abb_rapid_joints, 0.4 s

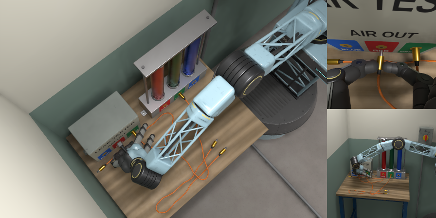R joints 3 71 8 51 131 -69 24, 956 -162 51, -2 -60 -80, -100 2 0, 6, tips 0 -18 160, 30 126 156, 0 12 159, -30 125 157. Torso joints 474. Base. Camera 993 133 1448, -19 -22 -96, -76 65 0
MoveAbsJ [3.2,71.1,8.5,50.7,130.7,-68.9,24.0], vmax, fine, tool0;
g_MoveTo 6.2;
Set_thumb [0.0,-17.9,159.7];
Set_index [30.3,126.3,155.5];
Set_middle [0.0,11.5,159.4];
Set_ring [-30.3,124.7,157.0];
Set_torso [474.1];
Set_base [0.0,0.0,0.0];

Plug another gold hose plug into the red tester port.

MoveAbsJ [4.0,68.2,8.5,56.4,129.5,-63.2,26.6], vmax, fine, tool0;
g_MoveTo 0.0;
Set_thumb [0.0,6.2,141.9];
Set_index [30.3,126.5,155.5];
Set_middle [0.0,-20.9,133.5];
Set_ring [-30.3,126.6,155.8];
